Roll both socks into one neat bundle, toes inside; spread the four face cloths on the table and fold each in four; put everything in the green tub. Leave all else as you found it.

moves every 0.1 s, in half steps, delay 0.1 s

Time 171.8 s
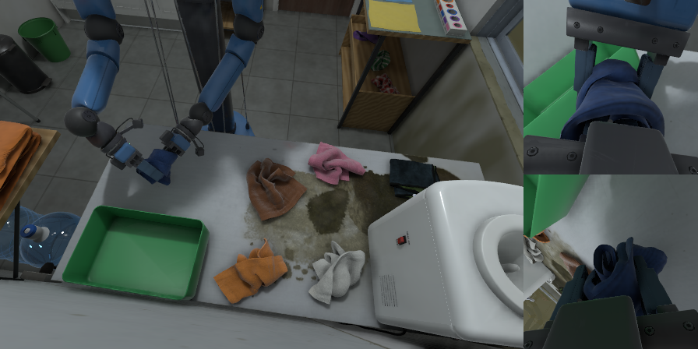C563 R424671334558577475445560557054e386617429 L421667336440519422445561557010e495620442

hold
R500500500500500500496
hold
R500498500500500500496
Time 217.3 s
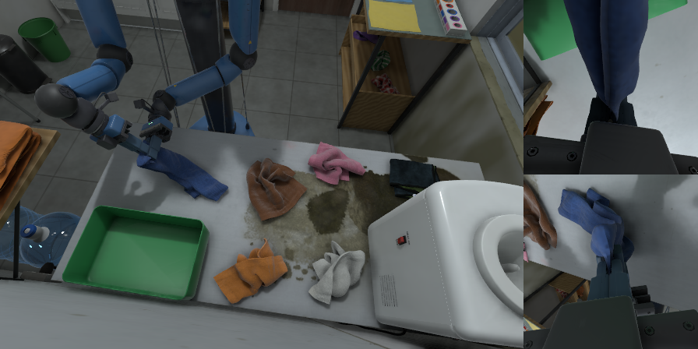C563 R417658348550587499413550502005e386636423 L419661343498500400587450498009e490641436

hold
R496506499500502500500 L491506498500502500500
R487510494500504500500 L485510495500504500500
R478514490500506498500 L476516491500508500500
R473518487500508498500 L469520486500510500500
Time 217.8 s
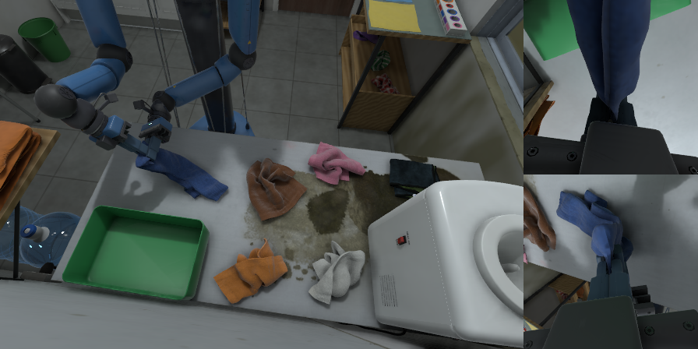C563 R415659347550587498413550504005e385636424 L417663343496500400587450497009e488641435

R471522485500510500500 L467522486500510500500
R471524485500510500500 L469522486500510498500
R475526489500510500500 L473526487502508498500
R480530490500508500500 L475530489502508500500
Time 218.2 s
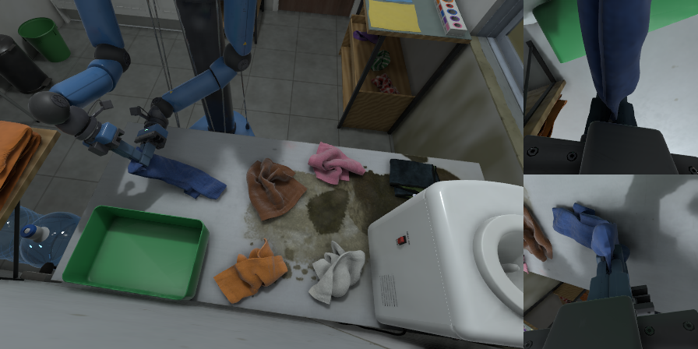C563 R409664344550587495414550510005e383636424 L410667339489499401586450491009e483641433

R482532489500508500500 L478532490500508500500
R482530491500508498500 L480532490500508500500
R486526493500506498500 L484526491
R491520494 L487518494502504500500
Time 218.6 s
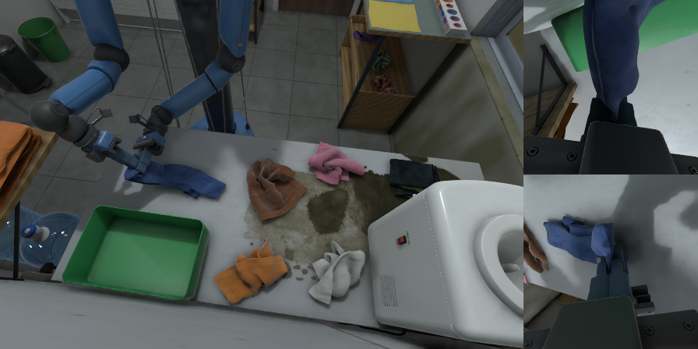C563 R405669342549587492414550514005e382636425 L406673337484499401586450487009e479640430

R495510497500502500500 L491510498
L498502498500502500500
L500500500
hold
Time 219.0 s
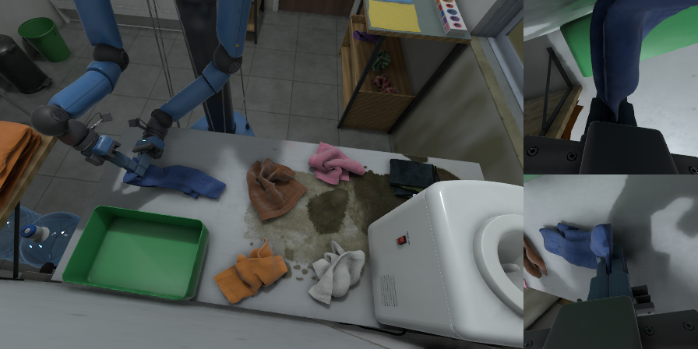C563 R403672341549587491415550515005e382636425 L404676336482500402585450485009e477640429

R500500502 L500500502500500500539
L504496499
L508494498
L514492497
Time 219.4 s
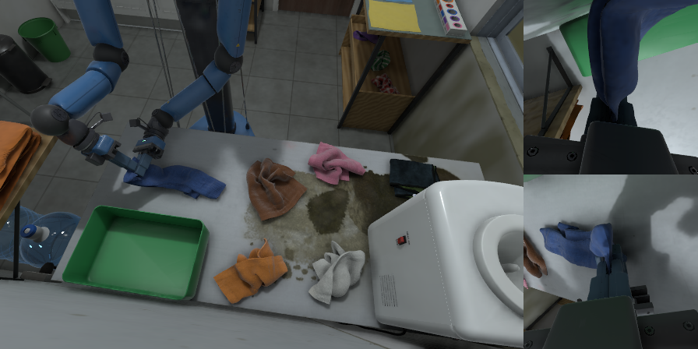C563 R403672342550586491415550515005e382636425 L405676336482500402585450485012e477640429

L516490499
hold
hold
hold
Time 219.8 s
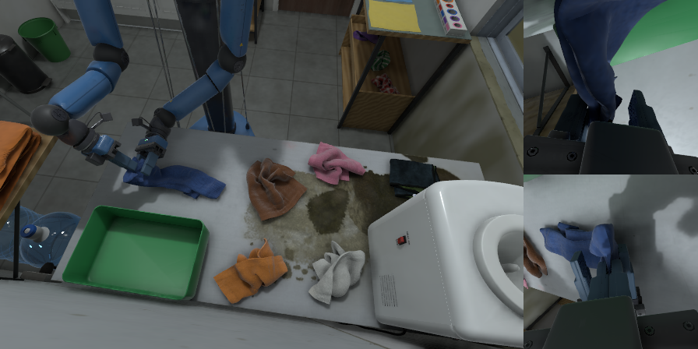C563 R403672342549587491415550515005e382636425 L407674336482500402585450484048e480640431

hold
hold
L492504502
L485508507
L489508525500506498500
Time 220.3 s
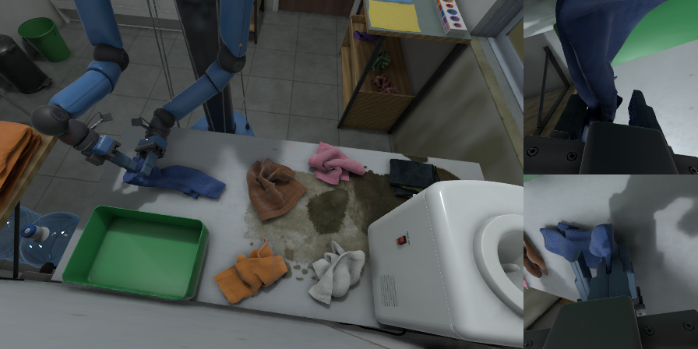C563 R403672342549587491415550515005e382636425 L407675336482500402585450485048e479640430

L498506543500514498500
L506504552500516500500
L510500551500516502500
L510498551500516500500
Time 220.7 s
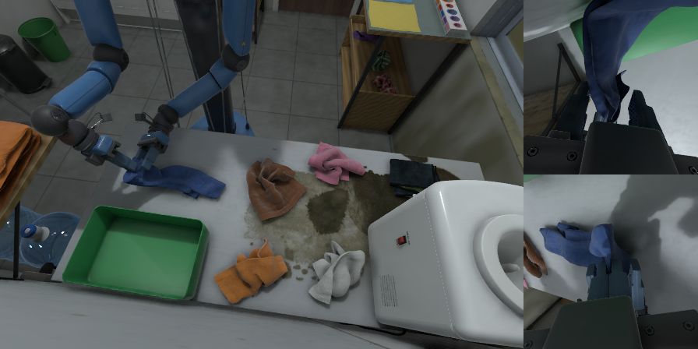C563 R403672342549586491415550515005e382636425 L406676344474500403584450478048e484641434

L508500549500516500500
L506500540500512500500
L505500527500508500500
L503500514
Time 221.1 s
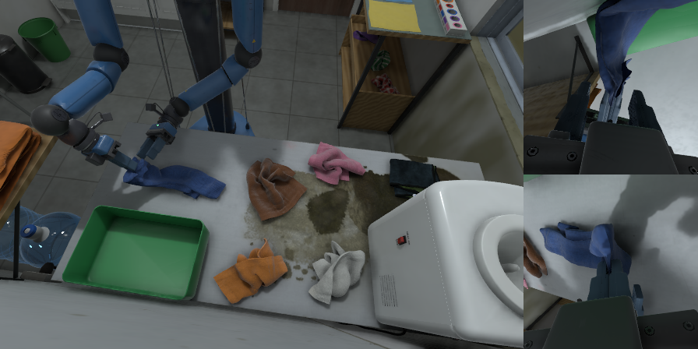C563 R403672342549587491415550515005e382636425 L408676354464500407581450469048e494641439

L501500504498502500500
hold
hold
L516486501500498502482
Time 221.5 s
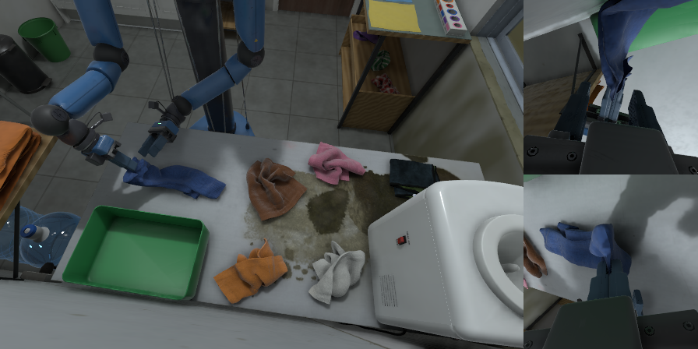C563 R403672342549587491415550515005e382636425 L408676356462499408580450467048e496641439

L536472499500494508500
L553466498501490516500
L560464496504486522500
L560470496509484525500
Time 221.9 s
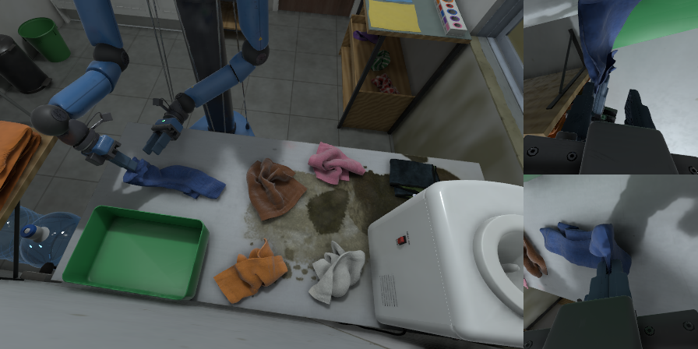C563 R403672342549586491415550515005e382636425 L415671356466498406584455470032e501641442

L555478497514482528500
L552482496514482530500
L552484496514482530500
L553486498514480528500
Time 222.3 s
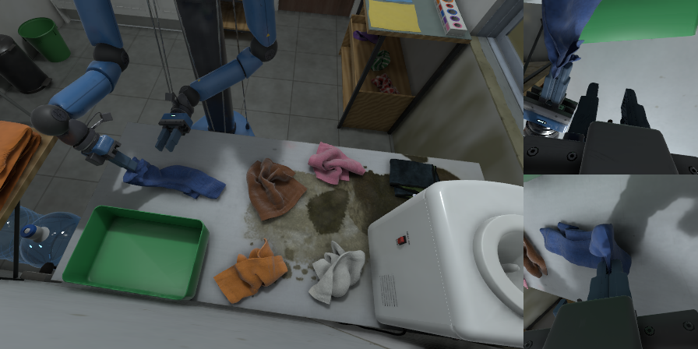C563 R403672342549586491415550515005e382636425 L429665355480502402596479480030e509639446

L553490498514480528500
L551490498514480528500
L551492498514478528500
L551492498514478528500
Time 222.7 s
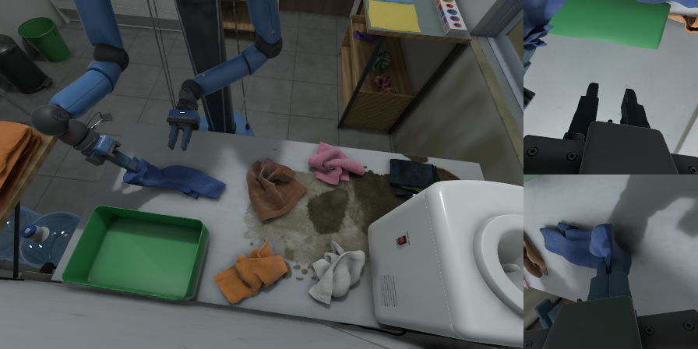C563 R403672342549586491415550515005e382636425 L439663354492509401600499491030e513638448

L551494500513478526500
L551496500513478526500
L549496499511476526500
L549498499511476526500
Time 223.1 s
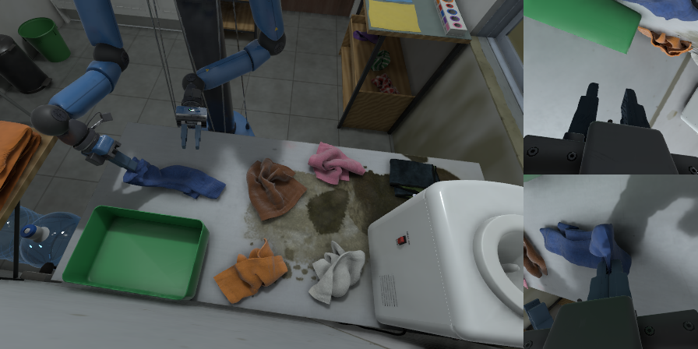C563 R403672342549586491415550515005e382636425 L450662354505519402598520509030e515637451

L549498500511476526500
L547498501511476526500
L547500501511476524500
L547500501511474524500
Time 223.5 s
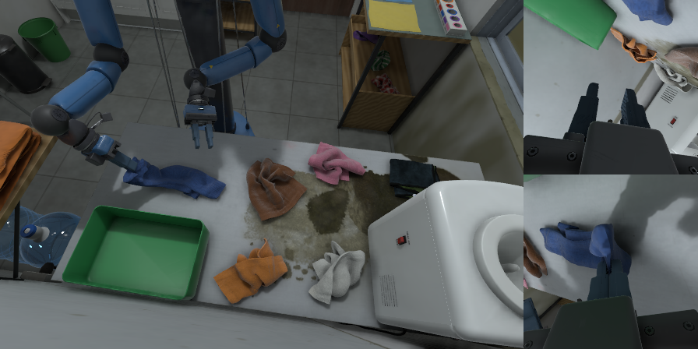C563 R403672342549586491415550515005e382636425 L462662354519531407587539531030e516636455

L545500501509472525500
L543502500509472525500
L543502500509474523500
L543502502509474523500
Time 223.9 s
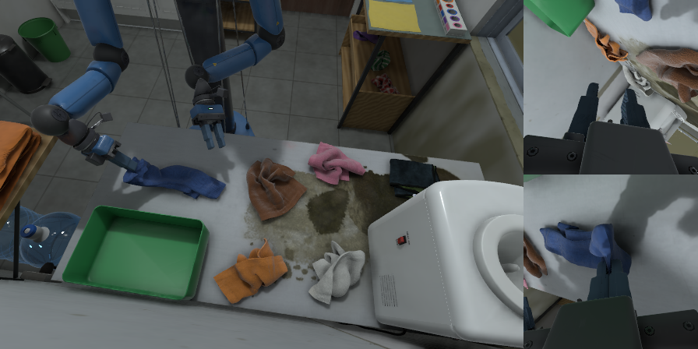C563 R403672342549586491415550515005e382636425 L471662354529542414572550548030e514636457

L544502504507472523500
L541502502507472523500
L541502502507472523500
L541504502505472524500
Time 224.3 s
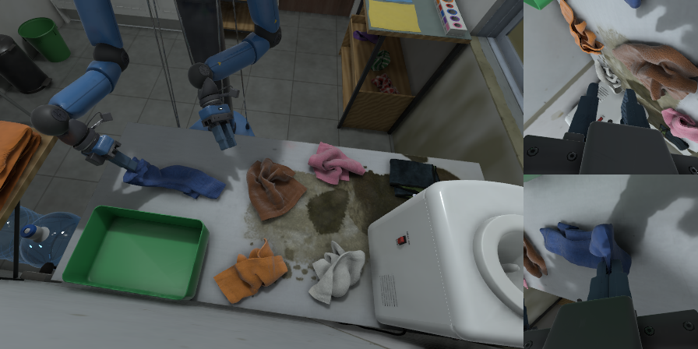C563 R403672342549587491415550515005e382636425 L481663354538554425548558566030e510636460

L539504502504470522500
L539504502504470522500
L539504502504470522500
L539504502504470522500
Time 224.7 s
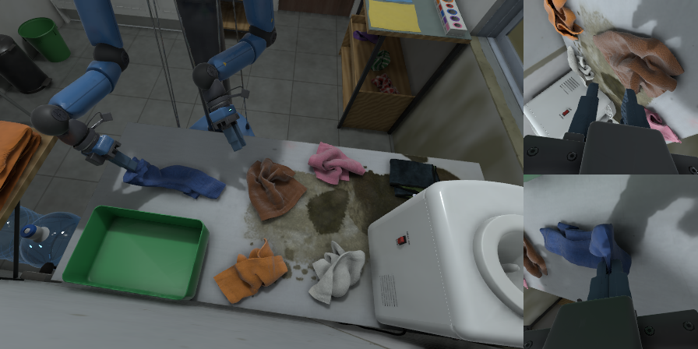C563 R403672342549587491415550515005e382636425 L489664355543562435525562575030e506637460

L537504503504472522500
L537504503502470522500
L537504503502470522500
L539504502502470522500
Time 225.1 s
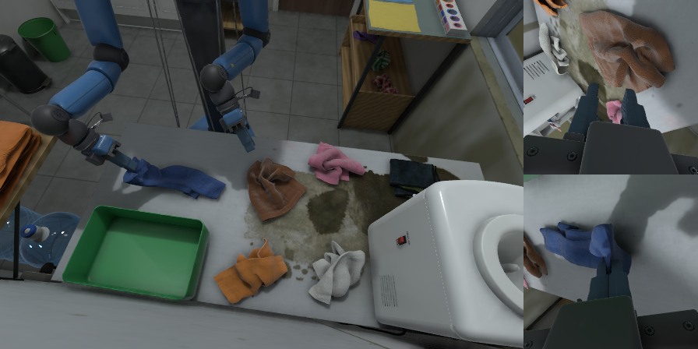C563 R403672342549586491415550515005e382636425 L498665355545571446497561579030e500638459

L539504500502470522500
L537506503502470522500
L537506503500470520500
L539504502500470520500
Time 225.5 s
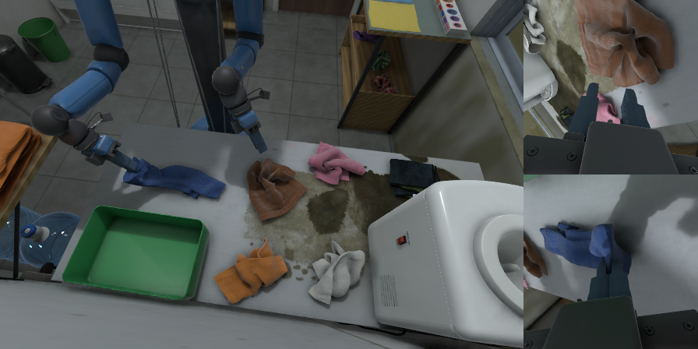C563 R403672342549586491415550515005e382636425 L506666355543580458469557576030e495639456

L539504502500470522500
L539504500500470522500
L539506500500470522500
L539506500500470522500
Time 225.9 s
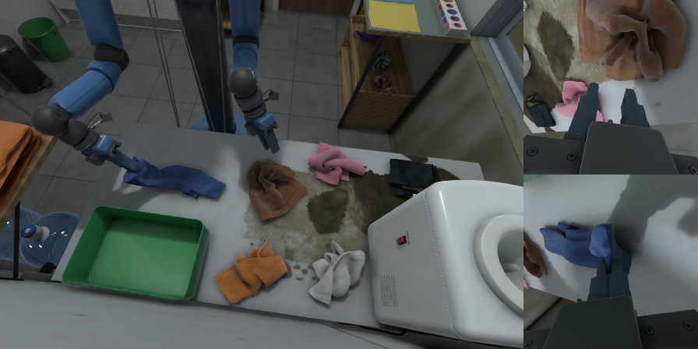C563 R403672342549586491415550515005e382636425 L515667356537587467443549566030e491640451

L539504502500472522500
L541504502500472522500
L541506500500472522500
L541506500500472522500
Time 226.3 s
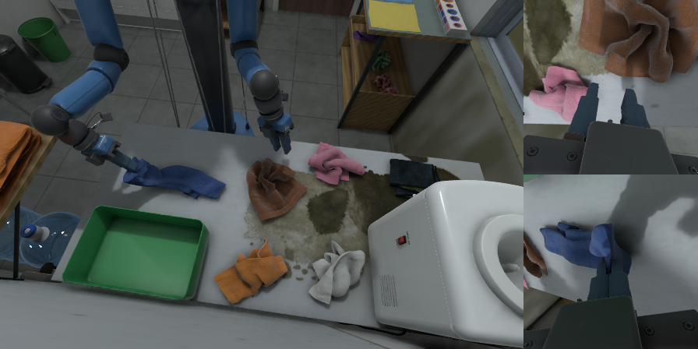C563 R403672342549586491415550515005e382636425 L525669356526593476420535549030e490641442

L541504500500472522500
L535502499500478518500
L524502499500484512500
L512502500499492506500
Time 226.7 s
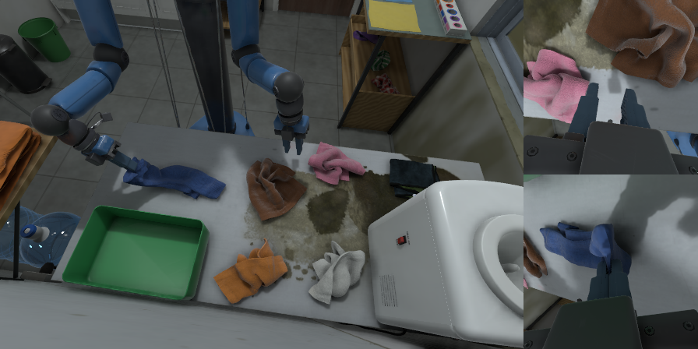C563 R403672342549586491415550515005e382636425 L532670356516596479409523534030e492641436

hold
L500498500500500500500
hold
hold
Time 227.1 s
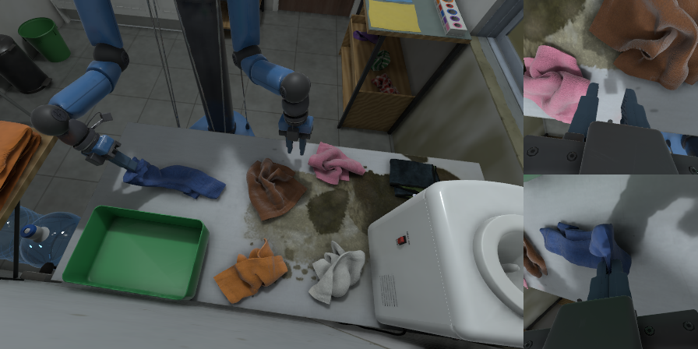C563 R403672342549586491415550515005e382636425 L534670356514597480407520531030e493641435

R498506500501496506500
R494514501501492514500
R488522502502486522500
R486526501503482528500
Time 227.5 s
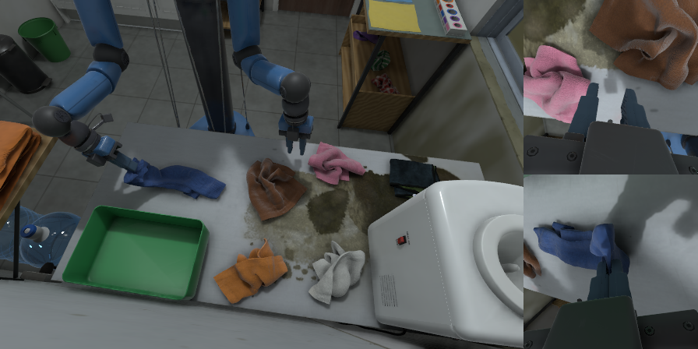C563 R402674342544590494411544512005e383636424 L534670356514597480407520531030e493641435

R488528500502482530500
R490528500500482531500
R494526499500484531500 L500500502
R496522499498484533500
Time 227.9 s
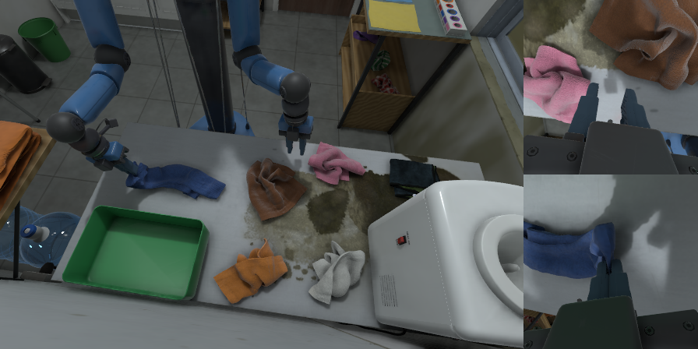C563 R400681342523597500403523499004e386635421 L534670355514597480407520531030e493641435

R500520498498484533500
R504518499498486533500
R506514501496492533500
R508508500495498536500
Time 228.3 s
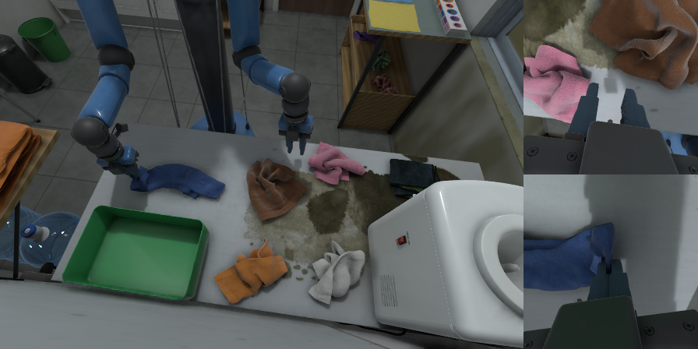C563 R400685341501600500401501489004e389634420 L534670356514597480407520531030e493641435

R511504502495500536500
R513502502497500535500
R513502502497500535500
R515502501494500534500
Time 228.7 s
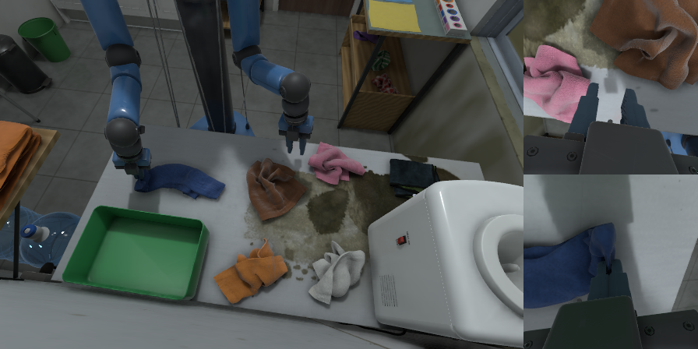C563 R402686342474597497404474489004e395634420 L534670356514597480407520531030e493641435

R513502502495500527500
R509500502498500519500
R504498501500500510500
hold
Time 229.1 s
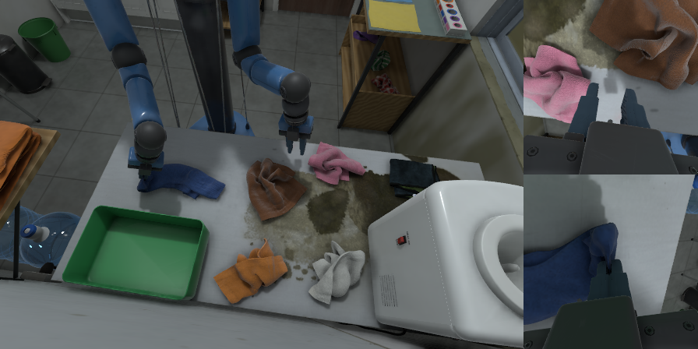C563 R405687342455589495411455490004e400633419 L534670356514597480407520531030e493641435

hold
hold
R500502502498500509500
R502504502497500517500
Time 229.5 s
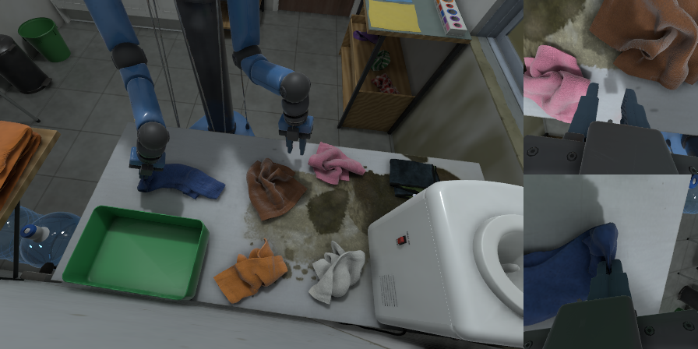C563 R405686342453588495412453490004e400632418 L534670356514597480407520531030e493641435

R506504501497500525500
R511504502496500531500
R511504502496500533500
R511504502496500533500
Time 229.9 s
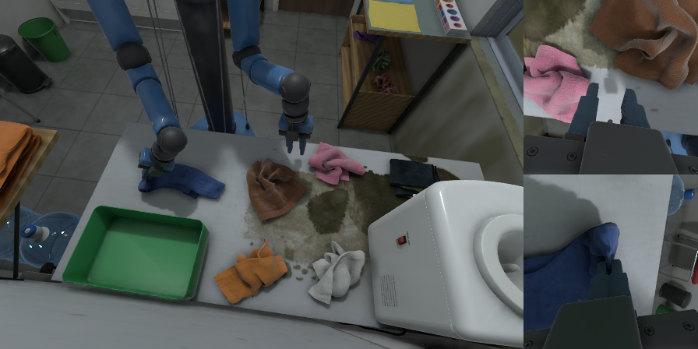C563 R406688342436577493424436491004e405631416 L534670356514597480407520531030e493641435

R515504501496500529500
R517506503497500525500
R521508502499500515500
R525510503499500506500
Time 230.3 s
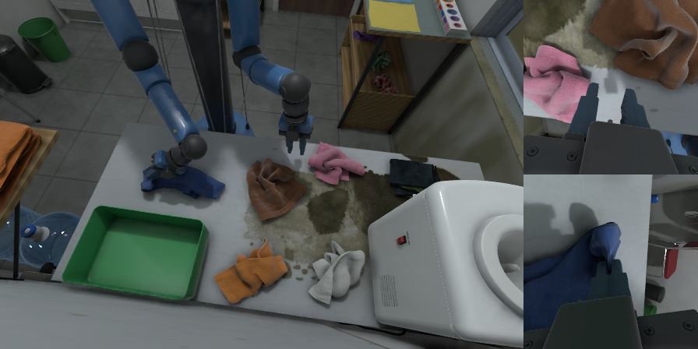C563 R410689343421561491439421493004e413625411 L534670356514597480407520531030e493641435

R527514503
R525514503
R519514502500500498500
R511514502501500496500
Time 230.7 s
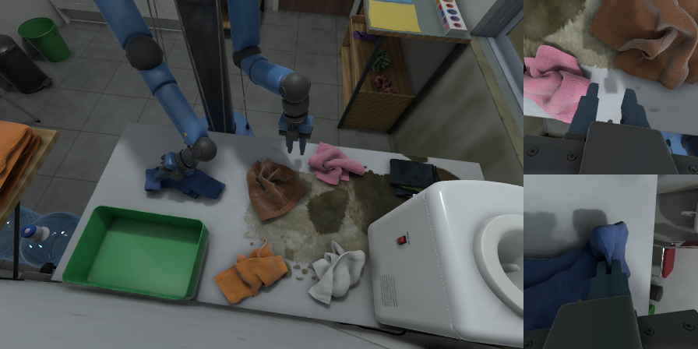C563 R415692343420560491440420493004e420619406 L534670356514597480407520531030e493641435

R504508501501500496500
hold
hold
hold
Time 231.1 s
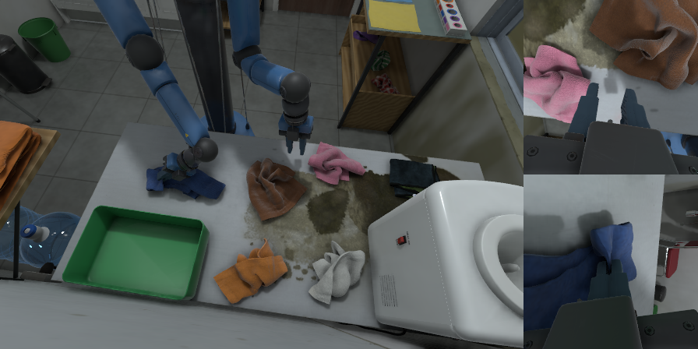C563 R416693343422562491439421493004e421618405 L534670356514597480407520531030e493641435

hold
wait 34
R500502500501500494500
R500502500501500485500
R500502502503500475500
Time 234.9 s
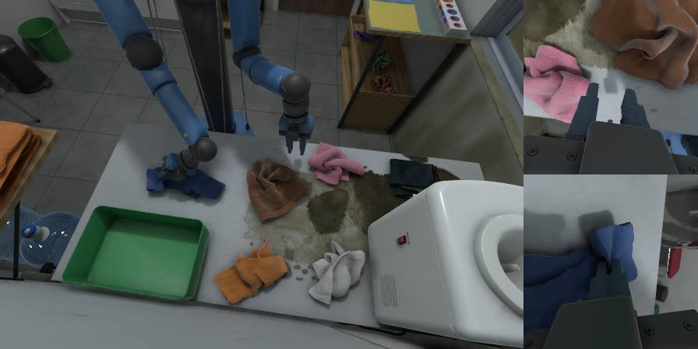C563 R416694343424564491436424493004e420619406 L534670356514597480407520531030e493641435

R500502502504500469500
R498504500504500467500
R500504500504500467500
R502502500504500467500
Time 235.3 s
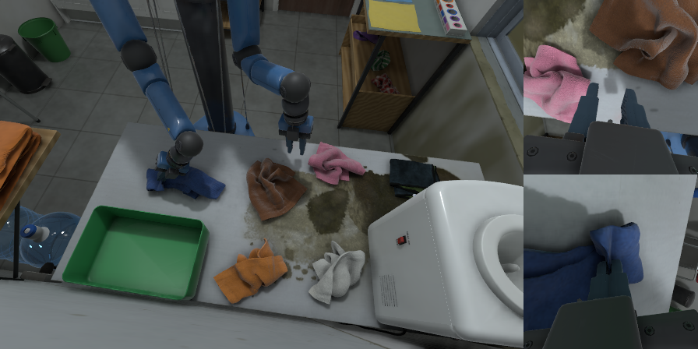C563 R416694343441581493420441491004e411627413 L534670356514597480407520531030e493641435

R502502500504500467500
R500502500504500467500
R500502500504500469500
R500502500505500473500
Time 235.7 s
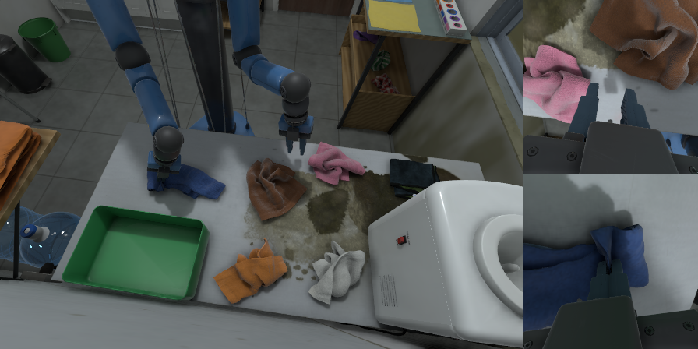C563 R416695343463593495408463489004e404631417 L534670356514597480407520531030e493641435

R500502500502500481500
R500500500500500490500
hold
R502500502
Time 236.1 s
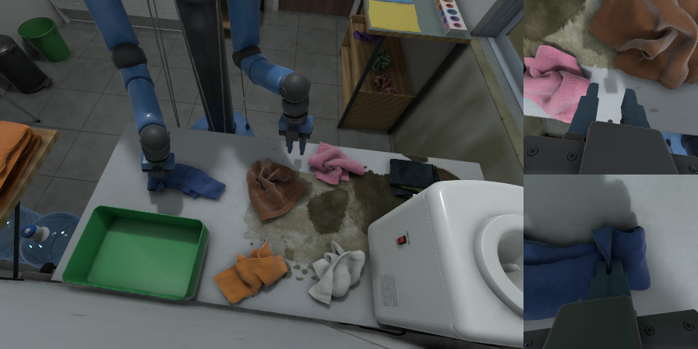C563 R416695343475597496404475489004e400633419 L534670356514597480407520531030e493641435

hold
R500500500
hold
R500498500502500500532
R502496502
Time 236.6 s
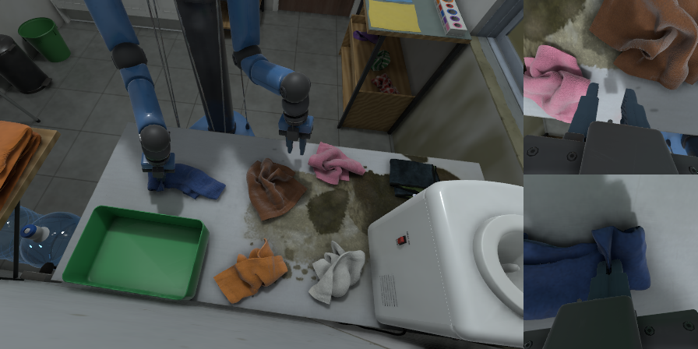C563 R417695343475597496404474489004e400633419 L534670356514597480407520531030e493641435

R506496501500500500500
R509498502
R511498502
R513498502
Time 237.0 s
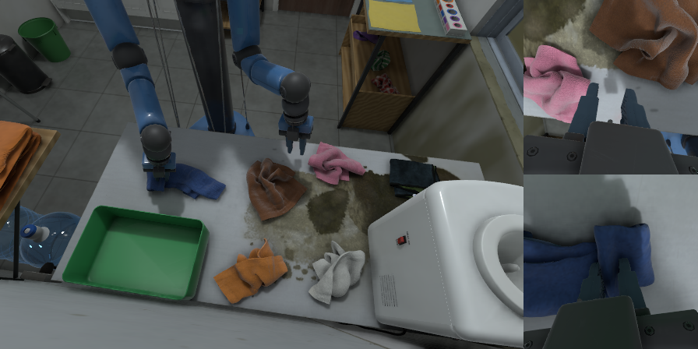C563 R418694344475597497404474489028e401632419 L534670356514597480407520531030e493641435

R510500500
R508500500
R506500501
hold
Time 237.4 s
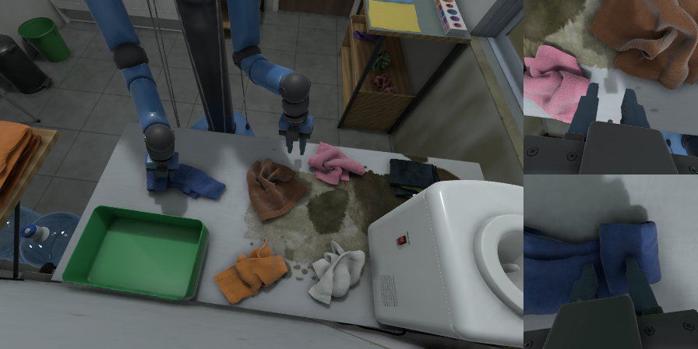C563 R420694344475597497404474489036e402632418 L534670356514597480407520531030e493641435

hold
hold
hold
R498486500501500494500
R494472499501500485500
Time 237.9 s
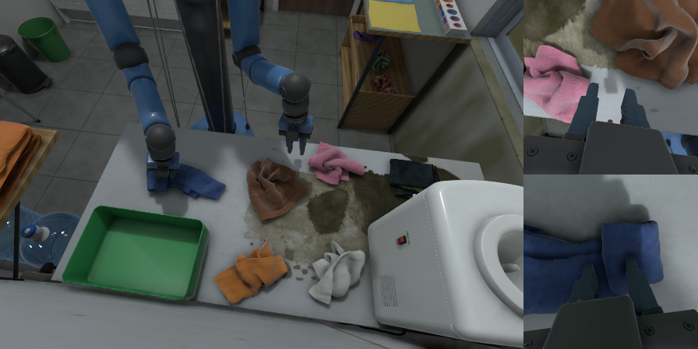C563 R421694344475597497404475489036e402632418 L534670356514597480407520531030e493641435

R484466499502500477500
R475470499505500473500
R469482496506500468500
R464494495506500466500
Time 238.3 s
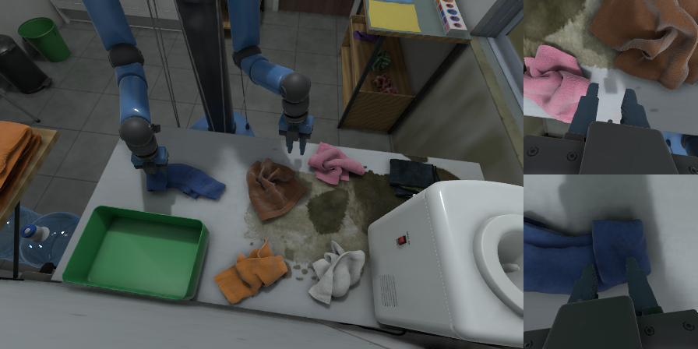C563 R416687343496600500401496488036e395634420 L534670356514597480407520531030e493641435

R464498495504500467500
R462498495504500467500
R460498496503500465500
R462498495504500467500
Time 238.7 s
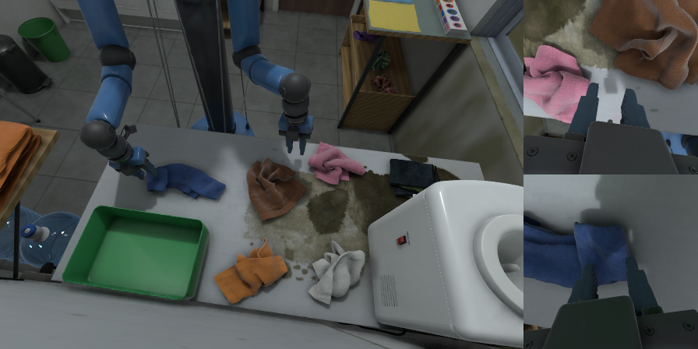C563 R407687342523597502403523488036e388635420 L534670356514597480407520531030e493641435

R469498498505500473500
R479498498502500481500
R489498498500500490500
hold
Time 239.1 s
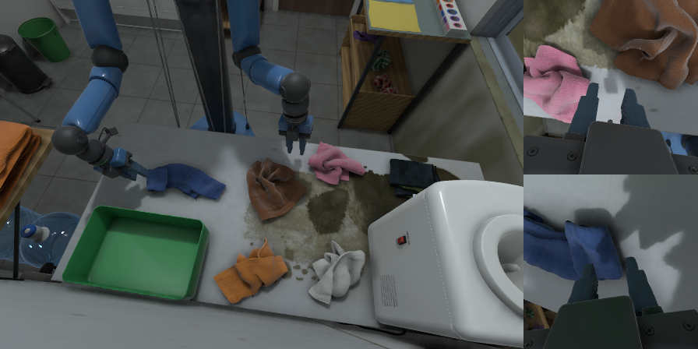C563 R402686342538593504408538489036e384634419 L534670356514597480407520531030e493641435

hold
hold
L480502494502500502470
L456506486
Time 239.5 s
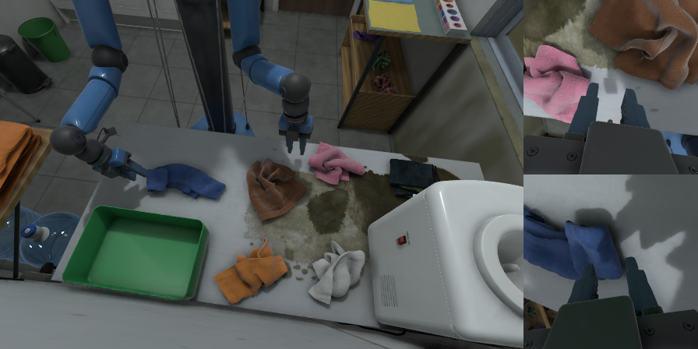C563 R402686342538593504408538489036e384634419 L532670355514597480407520531030e493641435

L434510476505502503500
L417512472507504505500
L408512469507504505500
L408512469507502505500
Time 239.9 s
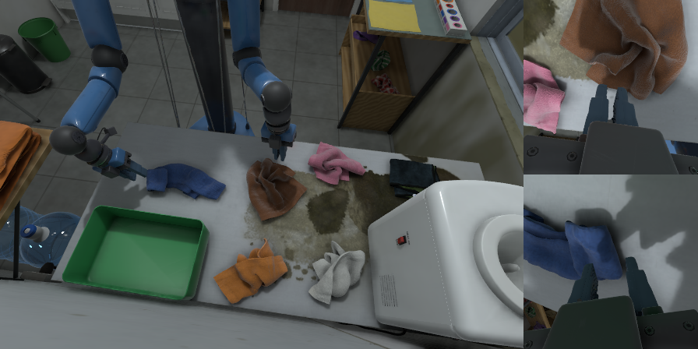C563 R402686342538593504408538489036e384634419 L518672350512598484407517533004e493641433

L408514469507502507500
L408514469505504507500
L408512469505504507500
L409512471507504507500
